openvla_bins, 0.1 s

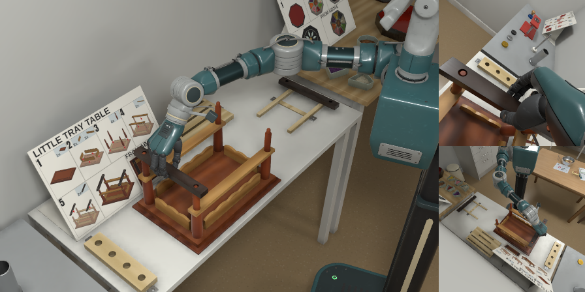R -137 63 1560, 2 77 64, -63 50 -59, 25, tips 16 27 125, 21 68 127, 4 67 126, -10 40 66, -21 39 60. Base. Camera 1308, 1 -75 -66

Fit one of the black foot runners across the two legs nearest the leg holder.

128 128 128 128 128 128 28 128 128 128 128 128 128 128 128 128 128 128 128 128 128 128 128 128 128
